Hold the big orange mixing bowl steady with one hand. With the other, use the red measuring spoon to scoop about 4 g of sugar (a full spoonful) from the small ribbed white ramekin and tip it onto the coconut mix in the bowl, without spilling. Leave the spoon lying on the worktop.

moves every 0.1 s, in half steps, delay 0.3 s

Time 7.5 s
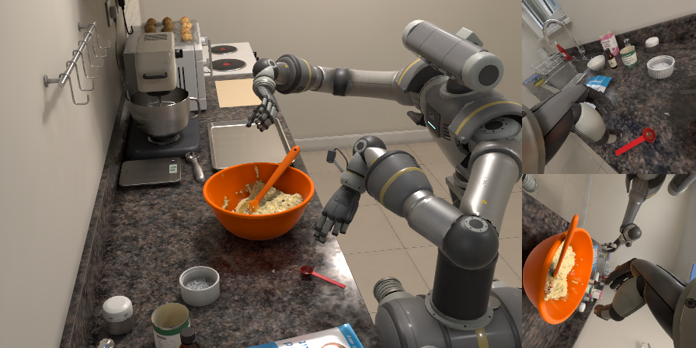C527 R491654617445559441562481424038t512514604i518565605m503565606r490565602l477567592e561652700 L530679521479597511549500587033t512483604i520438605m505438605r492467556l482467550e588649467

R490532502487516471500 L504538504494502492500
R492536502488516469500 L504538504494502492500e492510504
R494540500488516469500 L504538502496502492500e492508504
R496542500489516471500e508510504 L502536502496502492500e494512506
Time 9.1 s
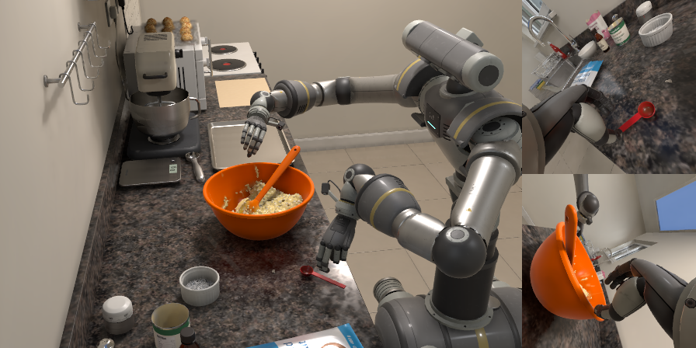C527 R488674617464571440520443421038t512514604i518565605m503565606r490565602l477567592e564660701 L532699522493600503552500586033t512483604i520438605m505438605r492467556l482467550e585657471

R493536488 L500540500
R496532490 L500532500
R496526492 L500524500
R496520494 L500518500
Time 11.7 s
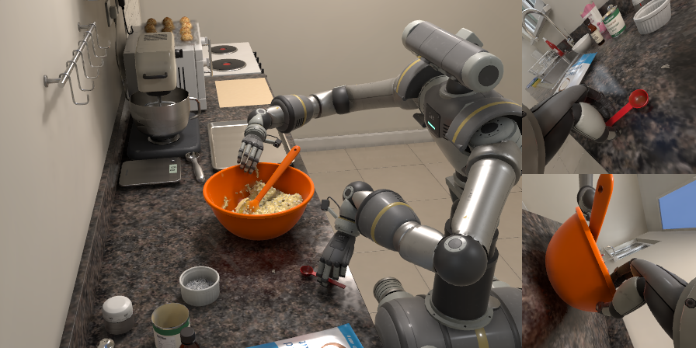C527 R485685614463571440520443421021t513521604i518555606m503554606r490557602l477558592e561665696 L532709522493600503552501586019t513476605i520445605m505444605r492467556l482467550e587661471

Rt500504500i500494500m500494500r500495500l500495500 Lt500494499i500504500m500505500
Rt500504500i500494500m500494500r500494500l500495500 Lt500495500i500505500m500504500
Rt500505500i500493499m500494499r500494500l500495500 Lt500501500i500505500m500499500
Rt500505500r500494500l500495500 Lt500496498i500501499m500501499
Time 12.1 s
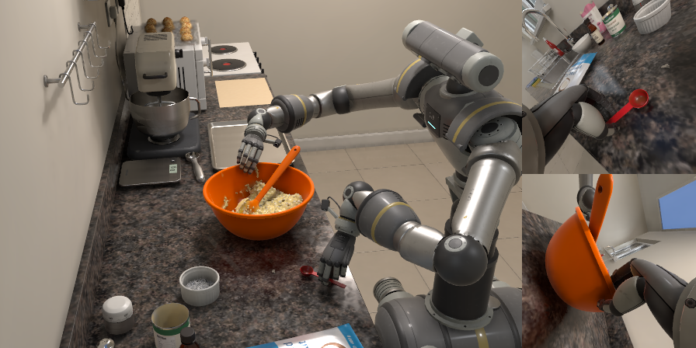C527 R485685614463571440520443421009t513525604i518548606m503547606r490550602l476551592e561665696 L532709522493600503552501586010t513471605i520449605m505449605r492467556l482467550e587661471

Rt500505500m500499500r500498500l501495500 Lt501491496i499502498m500503498r500499498l501500499
Rt500503499m500499499r500498499l501494500 Lt501487495i499503498m500505498r500500497l501500498
Rt501507497i500497499m500497498r500497499l500494500 Lt501489496i499505498
Rt501511496i499495498m500496498r500496498 Lt501490497r500500498l501500498
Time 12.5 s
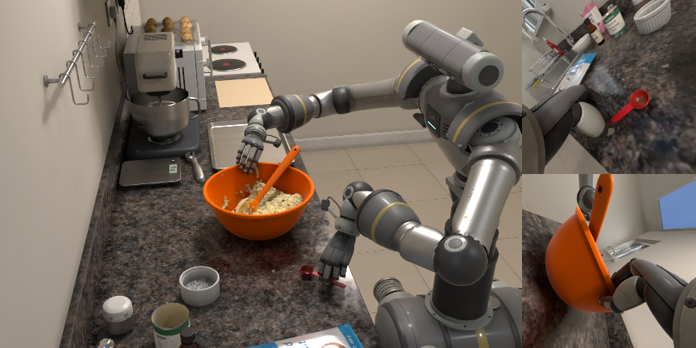C527 R485685614463571440520443421002t512529605i518542605m503544606r489547603l477545592e561665696 L532709522493600503552501586008t513470604i520449605m506449605r492466554l482467549e587661471

Rt501511496 Lr500500498l500500498
Ri499495498m501495498 Lr500500498
Rt502511496 Lr500500498l500500498
hold
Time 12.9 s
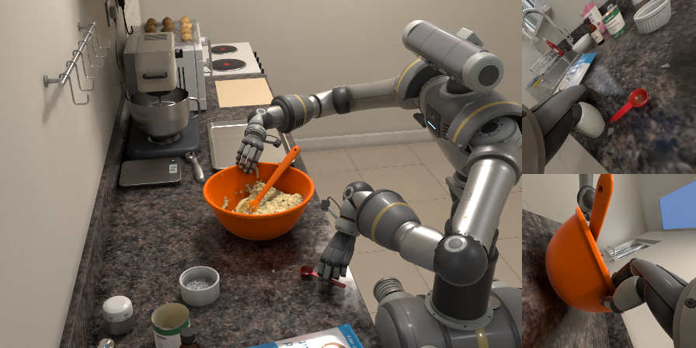C527 R485685614464571440520443421000t512530604i517541605m503544605r489546603l476540592e561665696 L532709522493600503552501586008t513470604i520449605m506450605r492466552l483467547e587661471

Rm500496498 Lr500500498l500499498
Rl501499500
hold
L500498500r500499499l500499499
L500494500
L500480500498504498500
L500464500494508498500e490480498
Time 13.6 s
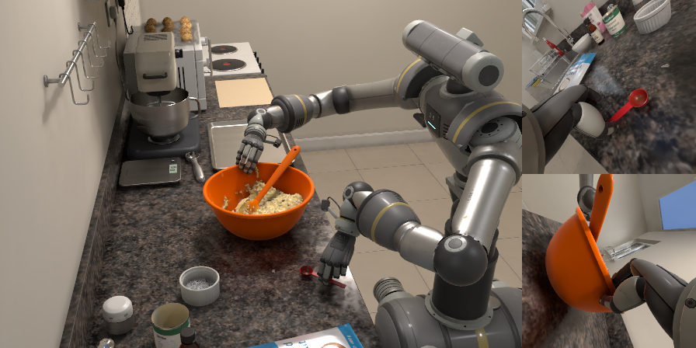C527 R485685613463571440520443421000t512530604i517541605m504543605r489546603l476540592e561665696 L532709522493600503552500586008t513470604i520449605m506450605r492467549l482466544e587661471

L496442502488512499500m499505498r499499499e484470501
L492422502484516497500e478464503
Rt501511497l499500500 L484420501480520497500e472454505
L474436499476524497500e468444506
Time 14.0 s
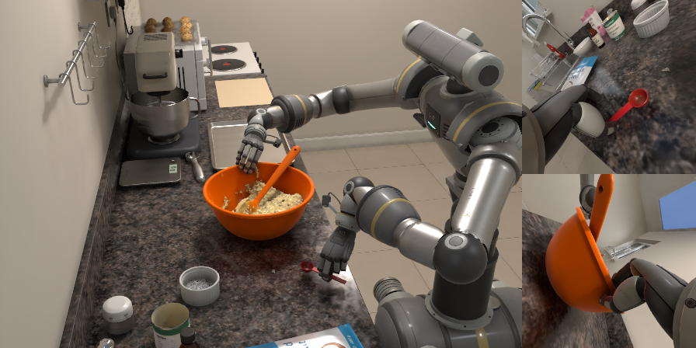C527 R485685613463571440520443421000t512530604i517541605m504543605r489546603l476540592e561665696 L532701521494600499556504583008t513470604i520449605m506449605r492465548l482465543e585657471

L462450500476526495500e470438509
L458460498476526495500e475450511
L456466496476526495500
Rr501496499l501499499 L454474496476526495500
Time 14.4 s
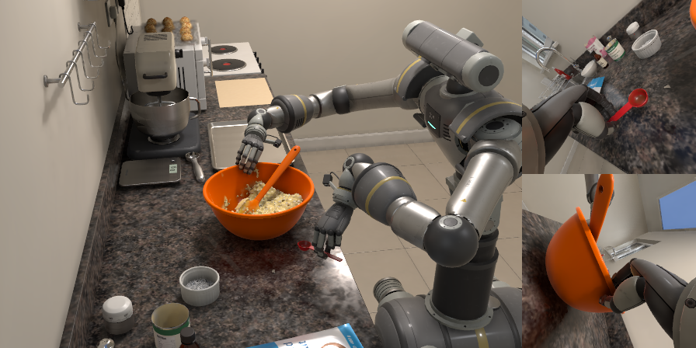C527 R485685614463571440520443421000t512530604i517541605m504543605r489546603l476540592e561665696 L527686521496598483570515570008t513470604i520449605m505450605r491465548l482465543e579646473

L452476496476526497500
L452476494476524497500
L452478496476526497500
L452480496476526497500
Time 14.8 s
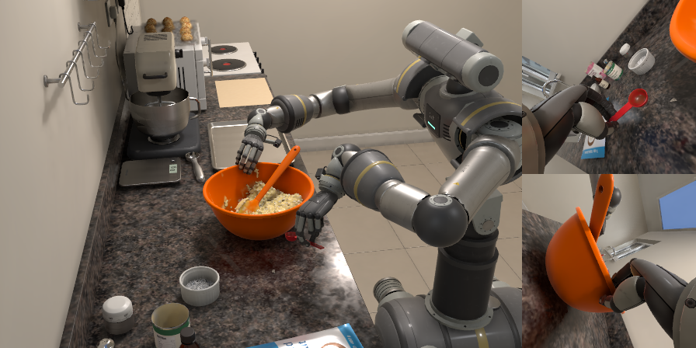C527 R485685614463571440520443421000t512530604i517541605m504543605r489546603l476540592e561665697 L517679520494594466583524551008t513470604i520449605m505450605r491465548l482465543e574640475

Rt502511496r501496498l499501500 L452480496476526497500e490476508
L452478496476526497500
Rl501500500 L454478494476526497500
L454484494476526495500
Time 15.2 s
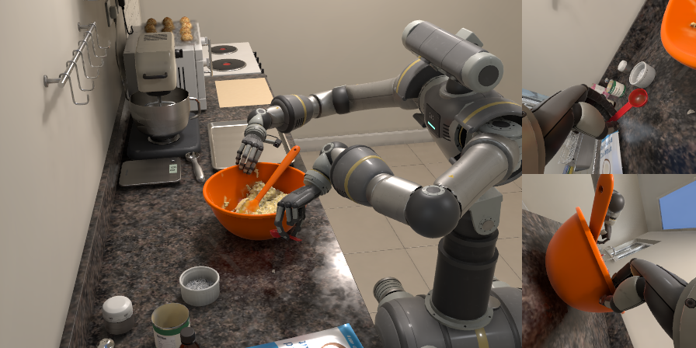C527 R485685614463571440520443421000t512530604i517541605m504543605r489546603l476540591e561665696 L506674518488586451591529529008t513470604i520449605m505450605r491465548l482465543e572636477

L454486494476526497500
L454488496476526497500
L456492496476526497500
L458496494476526497500
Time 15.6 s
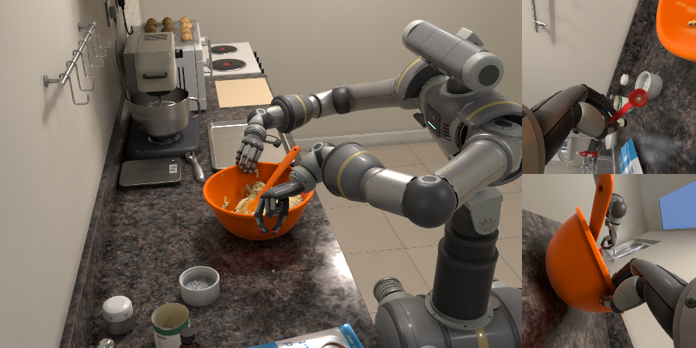C527 R485685614463571440520443421000t512530604i517541605m504543605r490546603l477540591e561665696 L496670517480577440595530507008t513470604i520449605m505450605r491465548l482465543e570633479

L458502494476526497500t500491497r500499499
L458504494476526497500
L460506496476526495500
L460508496476526495500
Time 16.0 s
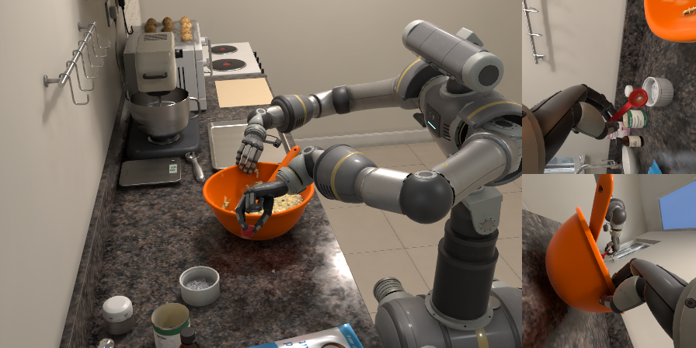C527 R485685614463571440520443421000t512530604i517541605m504543605r490546603l477540591e561665696 L486668516469566431595527483008t513470604i520449605m505450605r491465547l482465543e569632479

Rt502511497l499500500 L460512494476526497500
L460514494476526497500
L462516494476524495500
Ri500496499r500497499l501500500 L462514494476526495500
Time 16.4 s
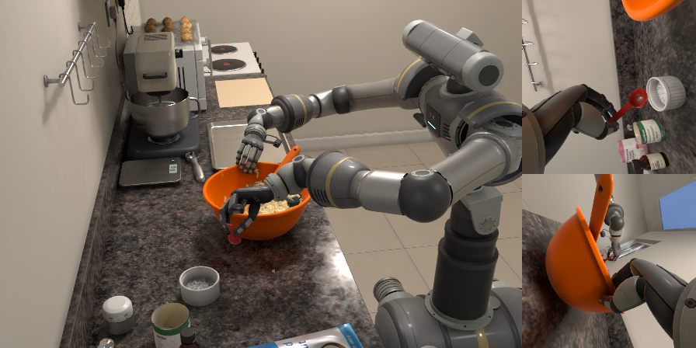C527 R485685614463571440520443421000t512530604i517541605m504543605r490546603l476540592e561665696 L475670514456552427589517458008t513470604i520450605m505450605r491464547l482465543e568632480

L460516494476526497500
L460516494476526497500e490496508
L460516494476526495500
L460512492476526497500
